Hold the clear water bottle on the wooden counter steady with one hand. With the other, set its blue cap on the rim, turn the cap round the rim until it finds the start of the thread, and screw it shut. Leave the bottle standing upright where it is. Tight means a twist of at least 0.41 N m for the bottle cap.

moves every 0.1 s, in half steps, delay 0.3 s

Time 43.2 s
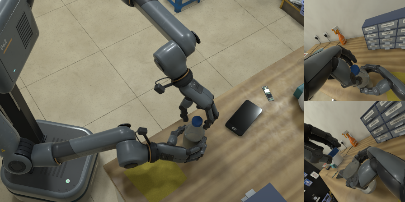C557 R533761383563521575576500436057t516510624i527583625m506584625r484583621e395766367 L533740385498597475406507533047t517485623i526422625m506422624r487459566e466689483

Ri501478496r495495500
Ri501478497r495495500
Ri501478497r495495500 L500500500
Ri501478497r495495500
Rt502529495i501484498m500490498r497497500 L500498500t499504500i500496500m500496500
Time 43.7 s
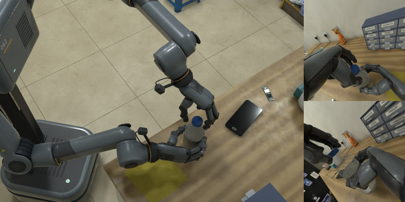C557 R533761383563521575576500435057t516510624i527583625m506584625r484583621e395766367 L533741385498597475406507533047t517485623i526422625m506422624r487459567e466689483

Rt500509500i501495500m500497500r499499500 L500494500t499509500i501491500m500490500
Rt500499500i500501500m500501500r500501500 L498488501t499511500i501489500m500489500
Rt500499500i500501500m500501500r500501500 L498482501
Rt500499500i500502500m500502500r500502500 L497476502m500496500
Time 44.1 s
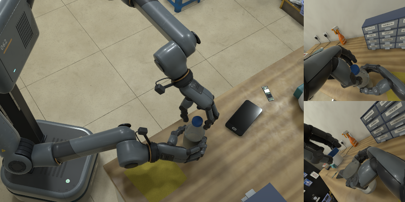C557 R533761383563521575576500436058t516509624i527583625m506584625r484583621e395766367 L533740385498597475406507533050t517487623i527420625m506420624r487459567e466689483

Rt500499500i500502500m500502500r500503500 L495470504
Rt500495499i501505500m500506500r499507500 L494466505
Rt500490499i501512500m500511500r499511500 L490462507
Rt500487499i501514500m500515500r499512500 L487460509
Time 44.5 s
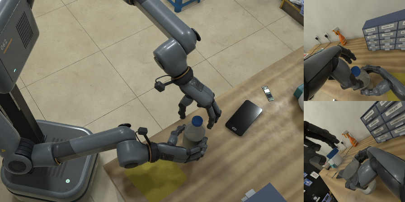C557 R533761383563521575576500436064t516505624i527586625m506587625r484585621e395766367 L533736386498597475406507533069t516496623i527411625m506410625r487459567e466687484

Rt501487499i501514499m500515500r499516500 L482460513
R497498500 L480464517
R491496491m500504500r499506500 L477466519
R482494479t500499500m500500499 L475466521
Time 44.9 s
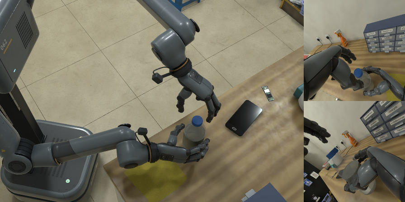C557 R533761383563521575576500436088t516495623i528599625m506600625r483597621e395766367 L531728387498597475406507533070t516496623i527410625m506410625r487459567e466682487

R471490467r500499500 L474468519
R461488454 L474470519
R455484446e455486441 L477472517
R450480442 L482476516
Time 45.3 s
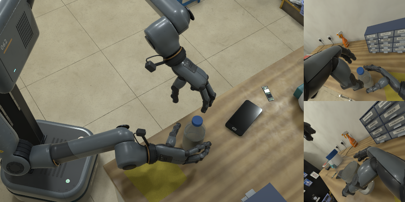C557 R531761380563521575576500435096t517488622i529605624m506606625r482606621e392765364 L526721391499597474406507533070t516496623i527410625m506410625r487459567e465677494

R450470442 L485482513
R455462446 L487486509
R463460456 L490488507
R470464465 L494492505
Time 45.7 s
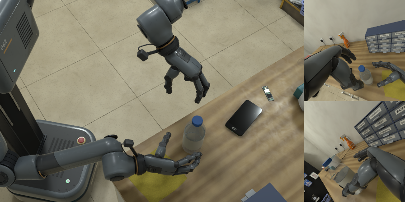C557 R521757369563521575576500435096t517489622i529605624m506605624r482605621e382762352 L522715395498597474406507533070t516496623i527410625m506410625r487459567e465674499

R478472477
R485480483
R494492492 L500500500
hold
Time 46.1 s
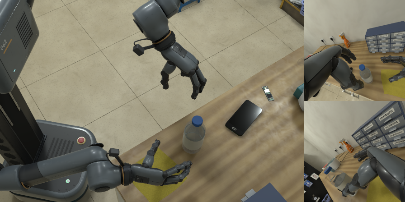C557 R514749360563521575576500435096t517489622i529605624m506605624r482605621e376758345 L520713396498597475406507533070t516496623i527410625m506410625r487459567e464673500

hold
hold
hold
hold
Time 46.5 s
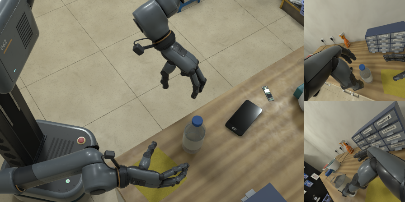C557 R512747358563521575576500436096t517489622i529605624m506605624r482605621e375756343 L520713396498597475406507533070t516496623i527410625m506410625r487459567e464673500

hold
hold
hold
hold
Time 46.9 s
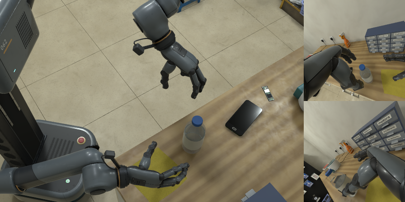C557 R512747358563521575576500436096t517489622i529605624m506605624r482605621e375756343 L520713396498597475406507533070t516496623i527410625m506410625r487459567e464673500

hold
hold
hold
hold
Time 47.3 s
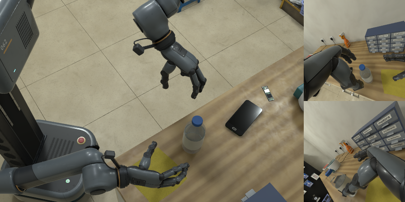C557 R512747358563521575576500436096t517489622i529605624m506605624r482605621e375756343 L520713396498597475406507533070t516496623i527410625m506410625r487459567e464673500

done
